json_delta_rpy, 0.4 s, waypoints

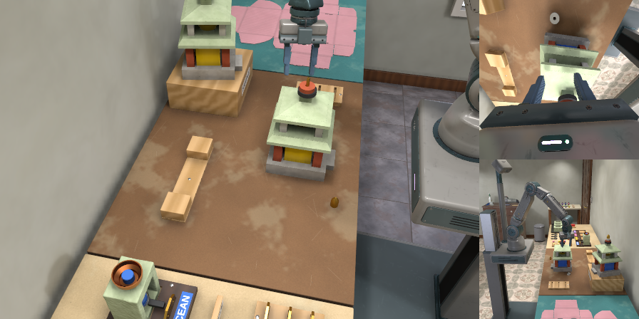R 482 -76 237, -5 26 -97, -96 -26 -2, 52. Base. Camera 383 860 873, 18 -67 -72, -96 -26 0

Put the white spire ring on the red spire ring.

{"arm": {"position": {"x": 22.3, "y": -46.0, "z": -67.4}, "rotation": {"roll": 10.0, "pitch": 3.9, "yaw": -11.9}}, "base": {"forward": -0.1, "left": 0.0, "turn_left": 0.0}}
